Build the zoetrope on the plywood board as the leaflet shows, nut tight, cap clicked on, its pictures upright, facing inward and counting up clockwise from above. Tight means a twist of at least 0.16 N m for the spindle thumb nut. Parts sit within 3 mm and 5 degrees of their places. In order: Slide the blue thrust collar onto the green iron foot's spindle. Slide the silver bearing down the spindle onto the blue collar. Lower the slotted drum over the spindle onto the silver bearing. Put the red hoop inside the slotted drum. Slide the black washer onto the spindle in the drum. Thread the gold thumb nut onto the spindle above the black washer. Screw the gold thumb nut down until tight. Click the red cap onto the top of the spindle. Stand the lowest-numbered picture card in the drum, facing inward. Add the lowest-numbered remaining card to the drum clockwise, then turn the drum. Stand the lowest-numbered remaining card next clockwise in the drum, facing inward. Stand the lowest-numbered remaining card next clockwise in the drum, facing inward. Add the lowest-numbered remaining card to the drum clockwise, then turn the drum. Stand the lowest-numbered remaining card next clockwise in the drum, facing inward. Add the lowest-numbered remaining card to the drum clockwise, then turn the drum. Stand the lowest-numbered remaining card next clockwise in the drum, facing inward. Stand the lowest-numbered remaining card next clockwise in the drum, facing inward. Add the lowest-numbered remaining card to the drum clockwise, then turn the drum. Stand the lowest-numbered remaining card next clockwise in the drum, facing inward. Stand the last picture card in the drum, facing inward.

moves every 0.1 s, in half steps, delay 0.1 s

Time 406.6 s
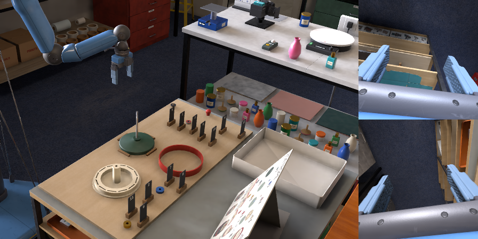C533 R372710487500600500559500581094e326672549 L448745714500600500559500581094e373711703

hold
B501500500
B503501500
R500500500 B506502500
B509504500
B512505500
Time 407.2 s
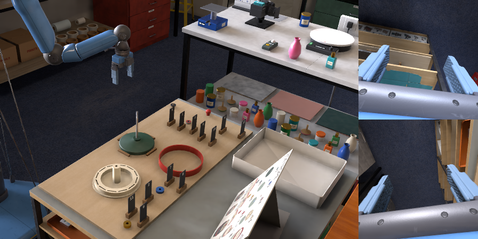C533 R372710487500600500559500581094e327672549 L449745713500600500559500581094e374711703

B515506499
B518506499
B521507500
B523508500
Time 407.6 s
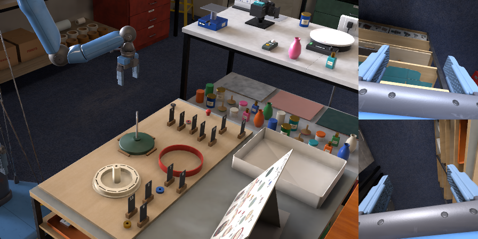C533 R379710485500600500559500581094e334672547 L456745711500600500559500581094e381711701

B525509499
B526510499
B528510499
B530511499
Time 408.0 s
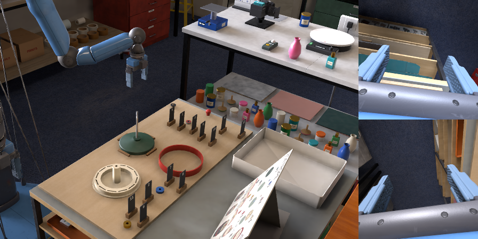C533 R390710481500600500559500580094e345672544 L467745707500600500559500581094e392711697

B532512499
B533512499
B534512500
B534512500
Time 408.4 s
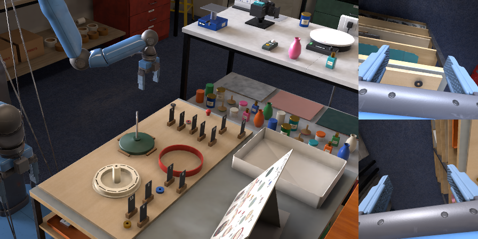C533 R404710477500600500560500580094e359672539 L482745703500600500560500580094e407711693

B534512499
B535512499
B534513499
B533512499
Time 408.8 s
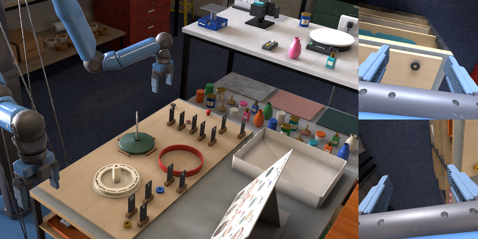C533 R419710472500600500560500580094e374672535 L498745698500600500560500580094e422711688

B533512499
B532511499
B530511499
B529510500
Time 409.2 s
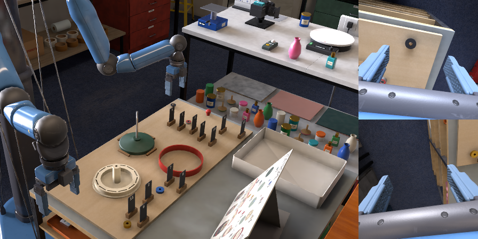C533 R434710467500600500560500580094e389672530 L513745693500600500560500580094e438711683

B527510500
B525509499
B523509499
B521508500
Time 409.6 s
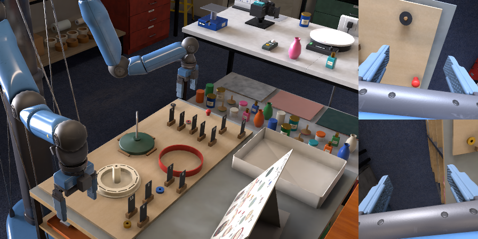C533 R446710463500600500560500580094e401672526 L526745689500600500560500580094e450711679

B518506500
B515505499
B512504499
B509503500
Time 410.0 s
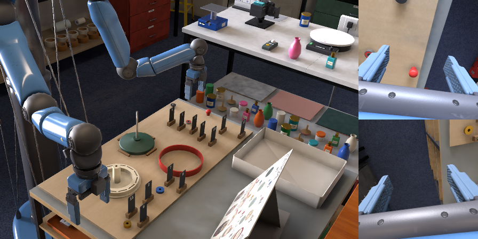C533 R454710461500600500560500580094e409672524 L534745686500600500560500580094e458711677

B506502500
L498498502 B503502500
hold
hold
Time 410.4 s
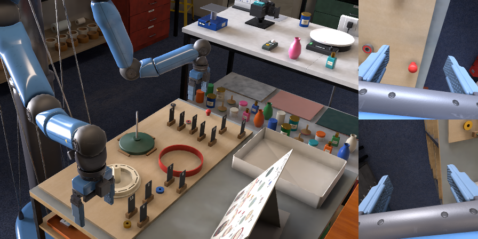C533 R457710460500600500560500580094e412672523 L537745685500600500560500580094e461711676

hold
hold
hold
hold
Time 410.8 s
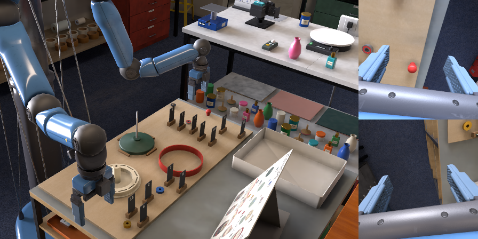C533 R457710460500600500560500580094e412672523 L537745685500600500560500580094e461711676

hold
hold
R508506515496508497460
R517514531491516492460
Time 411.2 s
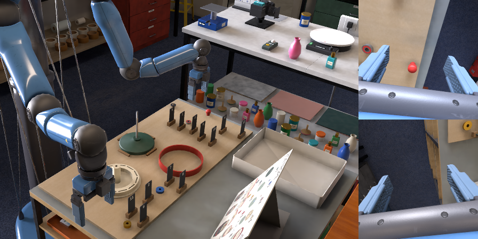C533 R457710460500600500560500580094e412672523 L537745685500600500560500580094e461711676

R524520549491522490460
R528522562493528491500
R530522572495532491500
R531520578499532492465
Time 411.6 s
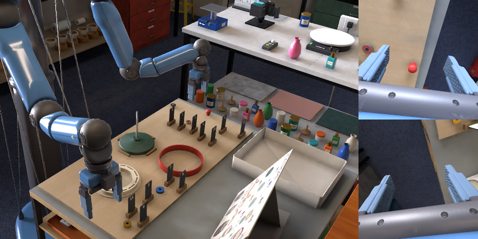C533 R462714470506600493573500569080e411683532 L537745685500600500560500580094e461711676

R531518582501532494500
R529518582501534494500
R527516580503534494500
R527516580505534493500
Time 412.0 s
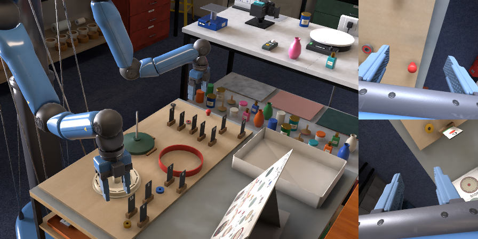C533 R469718488509599490588497547046e411692544 L537745685500600500560500580094e461711676

R529516582505532493500
R529518582507532495500
R529518582507534497500
R529520580507534497500
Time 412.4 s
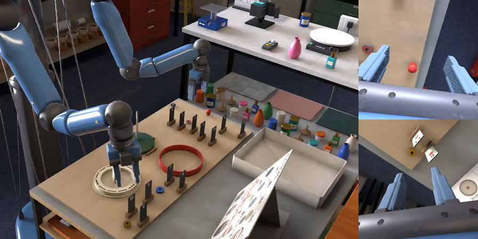C533 R475722506511599492597491523045e411698554 L537745685500600500560500580094e461711676

R531522578507534497500
R531524578509534497500
R532530576508532499500
R532534572508532499500
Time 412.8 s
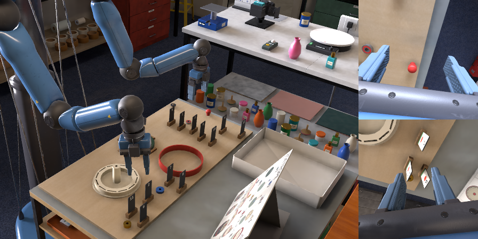C533 R482727524511599494599489496045e411701562 L537745685500600500560500580094e461711676

R535540567508534501500
R537548559508534503500
R540556549506534503500
R542562540506534503500
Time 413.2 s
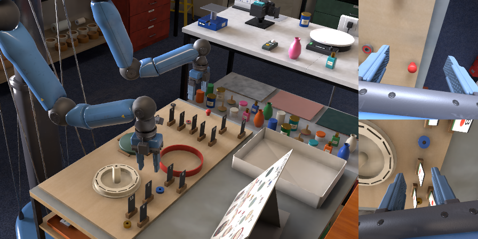C533 R490736539508600496595491470045e414701568 L537745685500600500560500580094e461711676

R541568523506532503500
R535568510505532505500
R526556500503526507500
R519538495503518507500
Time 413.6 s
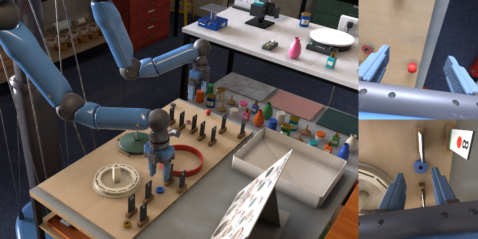C533 R499752545503600499585497447045e421696569 L537745685500600500560500580094e461711676

R509518495
R503504496500502500500
hold
hold
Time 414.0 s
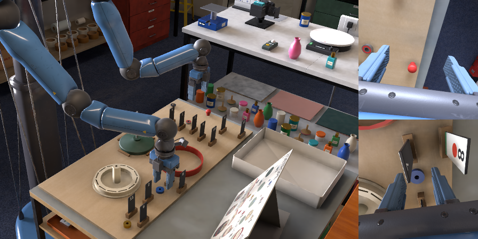C533 R502757544500600500580500440045e425692568 L537745685500600500560500580094e461711676

hold
hold
R494510501
R489522502
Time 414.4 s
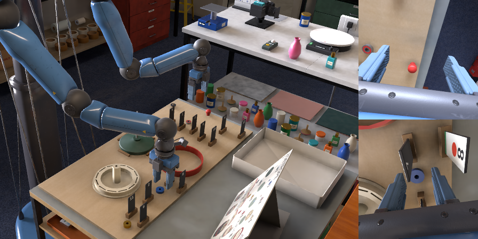C533 R502757544500600500580500440045e425692568 L537745685500600500560500580094e461711676

R492528501
R496526499
R500518500
R500510500
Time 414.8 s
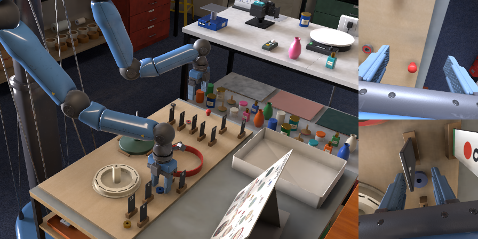C533 R500763544500600500580500440045e424693568 L537745685500600500560500580094e461711676

R500504500
hold
R500500502500500500460
R500500502500500500460
R500500500500500500460
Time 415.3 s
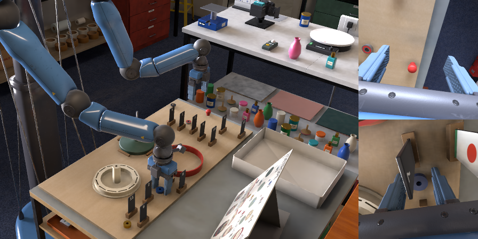C533 R500764544500600500580500440045e425693568 L537745685500600500560500580094e461711676

hold
R500498500500500500468
hold
hold
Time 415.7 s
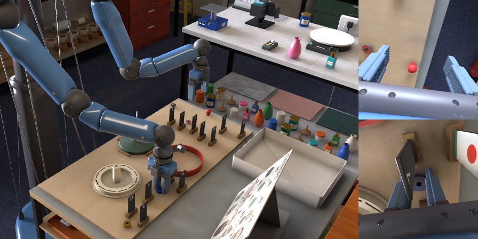C533 R500764544500600500580500440027e425693568 L537745685500600500560500580094e461711676

R498500500
hold
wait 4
R500476500
R500450500
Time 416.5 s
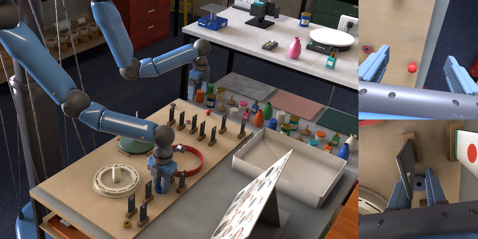C533 R500764544500600500580500440027e425693568 L537745685500600500560500580094e461711676

R500434500
R500426500
R500422500
R500424500
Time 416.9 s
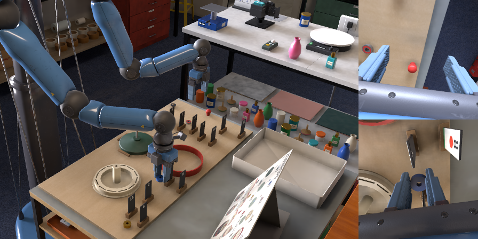C533 R500748544501600500580499440027e424694568 L537745685500600500560500580094e461711676

R500440500
R500460500
R498480500
R500494500
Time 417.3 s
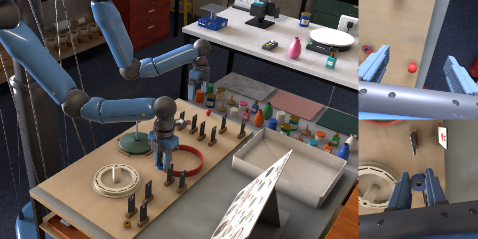C533 R500737544500600500580500440027e425693568 L537745685500600500560500580094e461711676

hold
hold
L500498500
R498490500e500490500 L500488500e500490500
R498472500e500472500 L500472500e500474500
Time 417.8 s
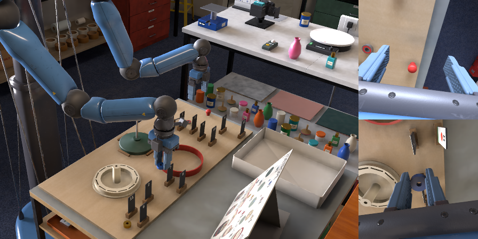C533 R500737544500600500580500440027e425692568 L537745685500600500560500580094e461711676

R500460500e500460500 L500460500e500462500
R500458502e500458500 L498458500e500460500
R498462502e500460500 L498464500e498460500
R498476500e500474500 L500478500e498474500
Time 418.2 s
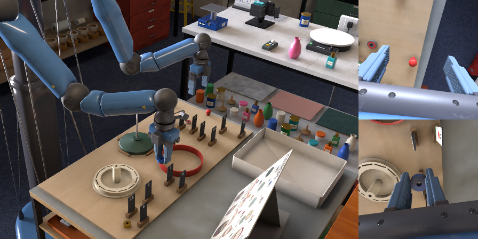C533 R500729544500600500580500440027e425685568 L537737685500600500560500580094e462703676

L500492500
R500500500
hold
hold
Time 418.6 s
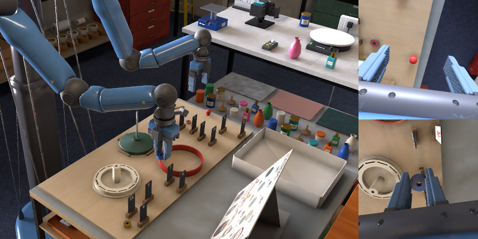C533 R500726544500600500580500440027e425682568 L537734685500600500560500580094e461700676

hold
B497500500
B485500500
B469499500
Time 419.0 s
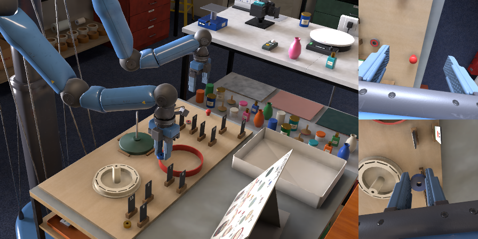C533 R500726544500600500580500440027e425682568 L537734685500600500560500580094e461700676

B457498500
B452498500
B455499500
B464499500
